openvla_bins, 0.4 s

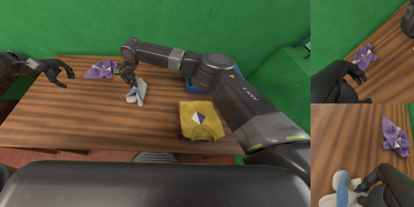R -120 -99 616, 33 62 72, -83 -18 53, 0, tips 9 36 124, 23 46 124, 7 52 128, -11 43 56, -22 42 51. L -385 -99 478, 0 50 86, -13 86 -50, 37, tips 15 -21 124, 24 -73 125, 6 -73 125, -10 -40 66, -22 -39 60. Base. Camera 568, 0 -50 -86

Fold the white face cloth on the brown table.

146 135 139 134 107 122 0 128 128 128 128 128 128 128 128 128 128 128 128 128 128 128 128 128 128 128 128 128 99 128 128 128 128 128 128 128 128 128 128 128 128 128 128 128 128 128 128
